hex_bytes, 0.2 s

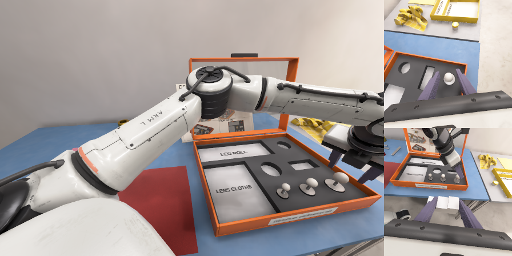R 411 214 10, -4 68 73, 100 0 5, 67. L 454 295 262, 50 82 28, 48 0 -88, 52. Base. Head 45 30. Camera 398, 0 50 87, 100 0 0

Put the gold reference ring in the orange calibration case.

8008008008008008008E481C76765E8218007D391E800800800800800
